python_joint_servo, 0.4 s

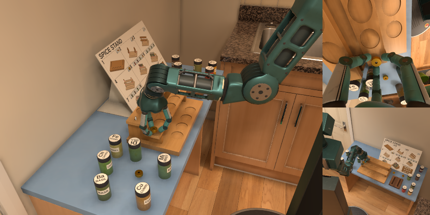R joints 6 16 82 -35 -78 -120, 500 -109 79, 0 -1 -100, -42 91 0, 30, tips 0 -23 152, 20 12 152, -20 12 152. Torso joints 829. Base. Camera 446 626 680, 3 -82 -57, -100 -2 -3
arm.servo_j([0.110, 0.287, 1.432, -0.605, -1.358, -2.092])
arm.gripper.move(0.030)
arm.move_thumb(0.000, -0.023, 0.152)
arm.move_index(0.020, 0.012, 0.152)
arm.move_middle(-0.020, 0.012, 0.152)
torso.move(0.829)
base.move(0.000, 0.000, 0.000)

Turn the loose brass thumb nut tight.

arm.servo_j([0.107, 0.289, 1.428, -0.606, -1.358, -2.089])
arm.gripper.move(0.018)
arm.move_thumb(0.000, -0.015, 0.152)
arm.move_index(0.016, 0.009, 0.152)
arm.move_middle(-0.014, 0.009, 0.152)
